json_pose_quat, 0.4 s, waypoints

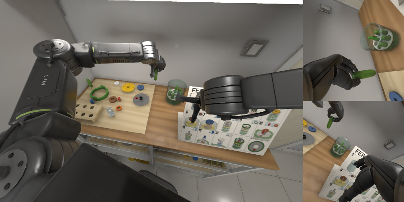R 402 -29 1106, 0 0 -100, 100 0 0, 81, tips 13 -10 103, 18 89 104, 3 90 105, -11 90 102, -24 88 86. L 620 224 1090, 35 47 -81, -76 64 5, 15, tips 13 -26 104, 20 -54 106, 5 -53 105, -8 -35 50, -18 -34 45. Base. Head 24 49. Camera 125 33 1427, 59 26 -76, 41 -91 0
{"right": {"position": [0.402, -0.029, 1.106], "rotation": [0.000, -0.707, -0.707, 0.001], "gripper": 0.081, "thumb": [0.013, -0.010, 0.103], "index": [0.018, 0.089, 0.104], "middle": [0.003, 0.090, 0.105], "ring": [-0.011, 0.090, 0.102], "little": [-0.024, 0.088, 0.086]}, "left": {"position": [0.620, 0.224, 1.090], "rotation": [0.271, -0.394, 0.865, 0.149], "gripper": 0.015, "thumb": [0.013, -0.026, 0.104], "index": [0.020, -0.054, 0.106], "middle": [0.005, -0.053, 0.105], "ring": [-0.008, -0.035, 0.050], "little": [-0.018, -0.034, 0.045]}, "base": [0.000, 0.000, 0.000], "head": [0.419, 0.860]}

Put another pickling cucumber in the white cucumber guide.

{"right": {"position": [0.402, -0.030, 1.106]}, "left": {"position": [0.654, 0.123, 1.104], "rotation": [0.276, -0.374, 0.875, 0.138], "gripper": 0.000, "thumb": [0.013, -0.030, 0.102], "index": [0.019, -0.051, 0.105], "middle": [0.005, -0.051, 0.104], "little": [-0.017, -0.034, 0.045]}}
